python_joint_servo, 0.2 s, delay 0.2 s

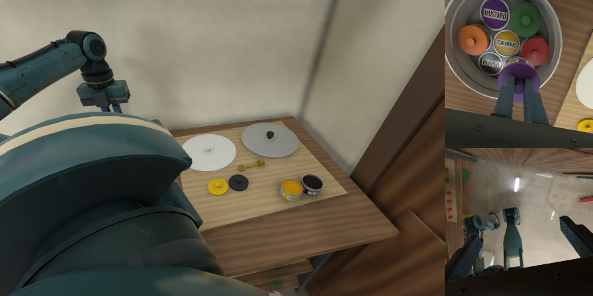R joints 104 61 -76 124 111 -108 66, 338 -238 251, 0 0 -100, 1 -100 0, 110. L joints 92 130 -82 98 90 -100 34, 102 653 154, -1 -1 -100, 92 -40 -1, 14. Torso joints 342. Base. Head 55 40. Camera 77 70 479, 43 63 -65, 82 -57 0
right.servo_j([1.816, 1.070, -1.326, 2.166, 1.940, -1.880, 1.160])
right.gripper.move(0.110)
left.servo_j([1.600, 2.269, -1.435, 1.702, 1.577, -1.747, 0.592])
left.gripper.move(0.014)
torso.move(0.342)
base.move(0.000, 0.000, 0.000)
head.move(0.967, 0.704)

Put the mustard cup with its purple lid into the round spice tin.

left.servo_j([1.566, 2.215, -1.435, 1.398, 1.543, -1.716, 0.340])
left.gripper.move(0.000)
